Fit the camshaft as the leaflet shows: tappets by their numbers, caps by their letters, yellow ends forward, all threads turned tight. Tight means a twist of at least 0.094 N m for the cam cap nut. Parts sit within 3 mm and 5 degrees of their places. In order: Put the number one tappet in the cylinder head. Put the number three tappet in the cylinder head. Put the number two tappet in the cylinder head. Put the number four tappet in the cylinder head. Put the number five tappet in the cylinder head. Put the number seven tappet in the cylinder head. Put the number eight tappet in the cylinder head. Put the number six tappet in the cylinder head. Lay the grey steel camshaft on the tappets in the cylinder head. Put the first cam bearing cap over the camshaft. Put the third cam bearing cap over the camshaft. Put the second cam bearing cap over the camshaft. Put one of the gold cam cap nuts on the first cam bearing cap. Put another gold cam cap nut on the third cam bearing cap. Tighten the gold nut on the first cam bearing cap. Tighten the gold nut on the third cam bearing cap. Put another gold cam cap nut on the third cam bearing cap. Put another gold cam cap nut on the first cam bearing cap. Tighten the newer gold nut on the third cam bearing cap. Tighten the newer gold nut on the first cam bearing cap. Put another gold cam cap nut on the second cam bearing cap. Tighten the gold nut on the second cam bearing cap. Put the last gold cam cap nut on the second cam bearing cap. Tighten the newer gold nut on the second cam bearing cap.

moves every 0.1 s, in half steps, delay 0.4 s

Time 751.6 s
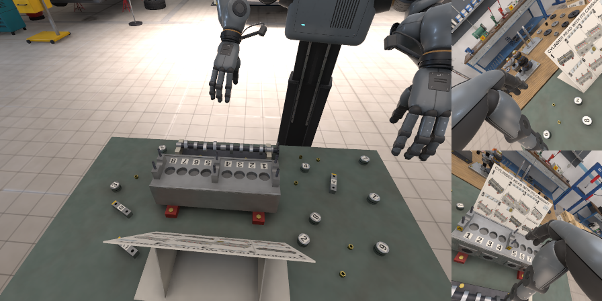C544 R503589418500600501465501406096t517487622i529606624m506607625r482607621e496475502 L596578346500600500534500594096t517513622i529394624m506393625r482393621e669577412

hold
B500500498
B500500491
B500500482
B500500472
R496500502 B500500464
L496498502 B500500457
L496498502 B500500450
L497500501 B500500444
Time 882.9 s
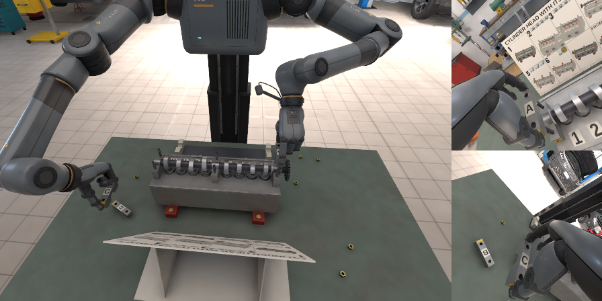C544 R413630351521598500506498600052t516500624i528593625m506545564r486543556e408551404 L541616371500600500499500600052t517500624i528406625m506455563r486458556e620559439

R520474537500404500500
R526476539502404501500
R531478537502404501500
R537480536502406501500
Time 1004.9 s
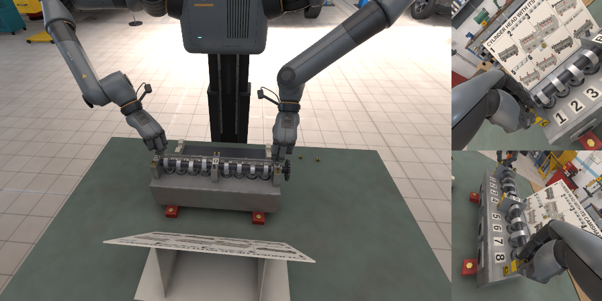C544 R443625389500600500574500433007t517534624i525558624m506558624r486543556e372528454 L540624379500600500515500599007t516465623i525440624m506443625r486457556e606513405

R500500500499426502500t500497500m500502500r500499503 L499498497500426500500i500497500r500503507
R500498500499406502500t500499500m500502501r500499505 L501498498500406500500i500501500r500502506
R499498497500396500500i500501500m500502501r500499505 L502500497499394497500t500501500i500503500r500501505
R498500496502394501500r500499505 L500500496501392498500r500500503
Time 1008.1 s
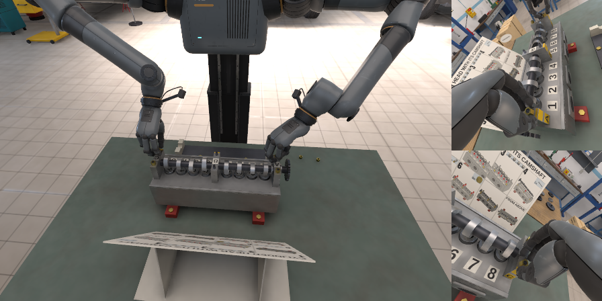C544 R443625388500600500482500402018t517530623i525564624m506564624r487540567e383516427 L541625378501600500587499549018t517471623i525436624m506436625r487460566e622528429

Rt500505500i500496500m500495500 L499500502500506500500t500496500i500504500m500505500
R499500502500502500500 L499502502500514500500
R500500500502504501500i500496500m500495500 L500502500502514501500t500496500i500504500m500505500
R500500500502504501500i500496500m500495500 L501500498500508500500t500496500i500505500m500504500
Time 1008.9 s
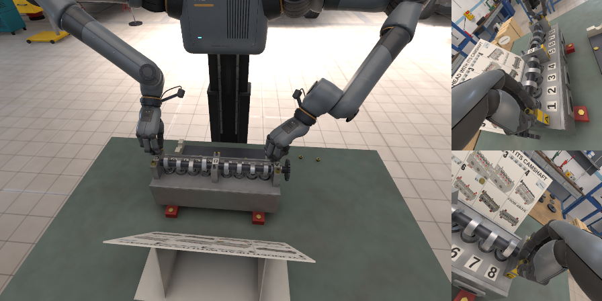C544 R443625388500600500482500402010t517533624i525560624m506560624r487540567e383517427 L540625378500600500590500543011t517467623i525439624m506441625r487460566e622529429

R499500497500540500500t500504499m500499500r500500497 L500500500500542500500t501494498i500502499m500502499
R500500496500572500500t501505499i500498499r500500497 L501500498500576500500r500500497
R499502495501594498500t501507498i500497498m500498499r500500497 L501500498500596500500t500495499i500502500m500503500r500500497
R499502495501600498500t501508498i500497499m500497499r500500497 L499498497500604500500t500494499i500503500m500504499e471536443
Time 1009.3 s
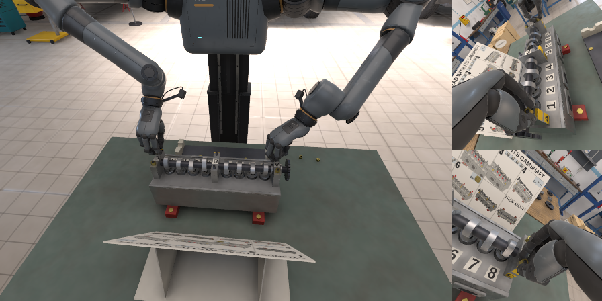C544 R443625389500600500477500403007t517535623i525559624m506558624r487540566e383517426 L541625378501600500592499538007t517465623i525441624m506443624r487460566e623530429

R498500496500602500500t502510497i500497499m500497499r500500497 L500498500500606500500t500493498i500504499m500504498r500500497
R498500496500604500500t502511497i500497499 L500500500500608500500t500492498
R498500496500604500500r500501498 L500500500501608498500t500490497i500505498m500505498r500499497
R497500498500602500500i500497499m500496498r500501498 L500498500501606498500
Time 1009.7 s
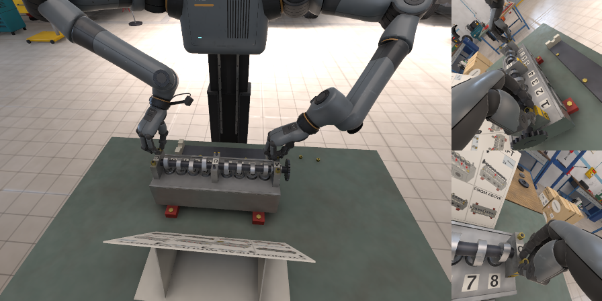C544 R443625388501600500434501425006t516535623i525558624m506557624r487540562e388525417 L541625378500600500599500489005t517464623i525441624m506443624r487460562e620537425

R497500498500602500500e511526493 L500498500499606497500r500499498
R496500500501602498500r500501499e509518496 L500498500499606497500i500504499r500499499
R496500500501602498500 L500500500499606497500
R496500500500604500500 L500500500499606497500
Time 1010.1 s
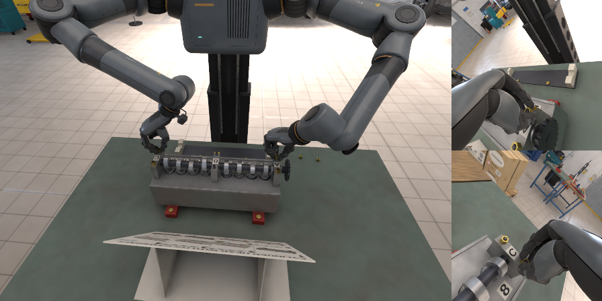C544 R443625388500600500400500502005t516536623i524557624m506557624r487541558e396538410 L541625378499600500552500414004t517464623i524443624m506444624r487459558e607545406

R496500500500604500500 L500498500498606499500t500494498i500503499m500503498r500499499e455480462
R496500502499602497500 L500498500500606500500t500493498m500504498
R496500502499602497500 L500498500501606498500t501491497i500504499
R496500502501604498500 L500498500501606498500t501490497m500505498
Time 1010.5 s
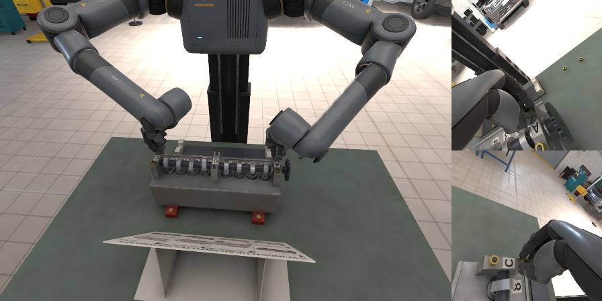C544 R443625388500600500423500564004t516536623i524558624m506557624r487542557e396542410 L541625378499600500484500401004t517464623i524443624m506444624r487458557e598545398

R499500502500604500500 L502498501500606500500
R498500503500602500500 L501498503500604500500
R499498502499580497500 L502498501500604500500t501489497
R499498502499540497500 L502498501500606500500
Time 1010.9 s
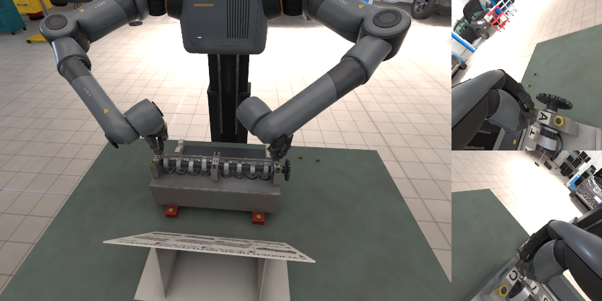C544 R442625388500600500490500599004t516536623i524558624m506557624r487542557e391546417 L540625378500600500417500444005t517464623i524443624m506444624r486457556e590541391

L501498503500606500500
L503500502500604500500e528444519
L503500502502604501500
L502498504502604501500
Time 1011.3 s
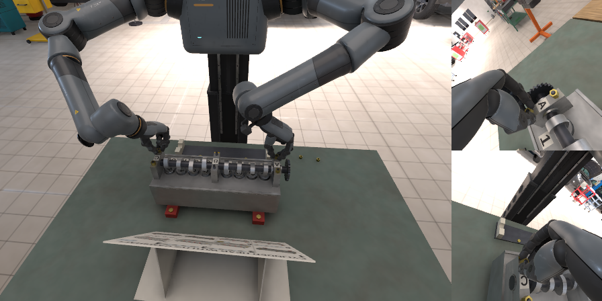C544 R442625388500600500557500582004t516536623i524558624m506557624r487542557e383547429 L540625378500600500402500522004t517465623i524443624m506444624r486457556e589533390

L502500504501604503500
L502500504501606503500
L502498504500582500500
L501498503500538500500
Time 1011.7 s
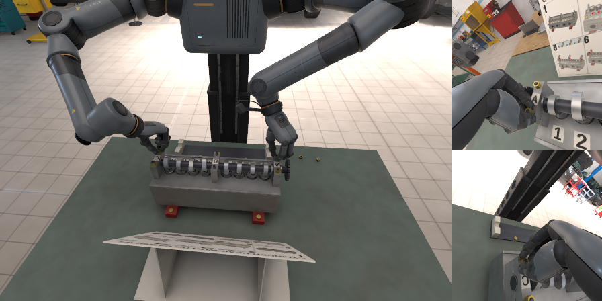C544 R442625388501600500561500579004t516537623i525558624m506558624r487542557e382547430 L540625378500600500449500586004t517465623i524443624m506445624r486457556e596522394

Rt503510497i500495499r500501499 Lt499491497i499507498m500505498
hold
Lt499494498i500505498m500504498
Lt499495498
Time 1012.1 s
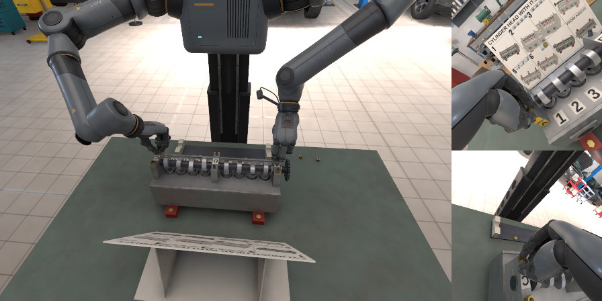C544 R442625388500600500561500579004t516536623i525558624m506557624r487542557e382547430 L540625379501600500520500598004t518463623i525441625m506444624r486457556e607512406

Li500505499m500504499r500500501
R498498503 Lt499494498
hold
hold
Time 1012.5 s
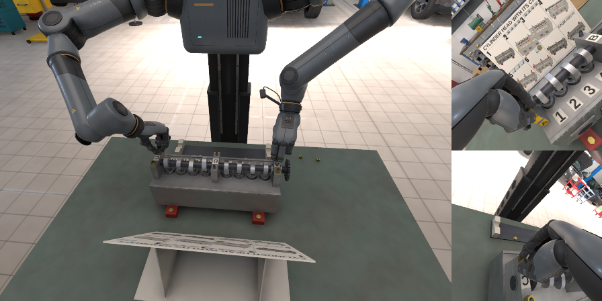C544 R442625388501600500561500579004t517537623i524558624m506557624r486543556e382547430 L540625379500600500523500597004t517463623i524442625m506444624r486457556e607512407

Rt501508498i500496499m500496499 Lt500495499i500503499m500503499
R498498503500496500500t500503500i500499500m500499500 L501500503500498500500t500498500i500501500m500501500
R498496503500492500500t500499500i500501500m500501500 L501498503500494500500t500501500i500499500m500499500
R499496502501492503500i500501500 L502496501500484500500t500501500i500499500m500499500
R499498502499492502500t501498499i500502499m500502499 L500496500500448500500t500502499i500498499m500498499
R499502502500494500500t500498500i500503500m500502500 L499496497500412500500t500503500i500498500m500498500
